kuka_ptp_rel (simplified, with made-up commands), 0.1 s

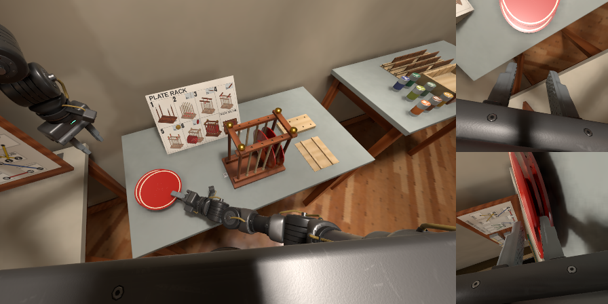R joints 19 -1 -76 58 8 10 -67, 421 197 826, 45 86 -23, -11 -20 -97, 22. L joints 118 50 -127 111 -69 11 -149, 481 381 1132, 0 0 -100, -89 45 -1, 40. Torso joints 896. Base. Head -4 56. Camera 121 -4 1580, 56 -4 -83, -8 -100 0

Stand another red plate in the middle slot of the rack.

R: PTP_REL {A1 0.01, A2 -0.06, A3 -0.01, A4 -0.06, A5 0.01, A6 -0.03, A7 -0.02}
R: GRIP(0.0)
L: PTP_REL {A1 0.00, A2 0.08, A3 -0.03, A4 -0.03, A5 0.01, A6 0.00, A7 -0.10}
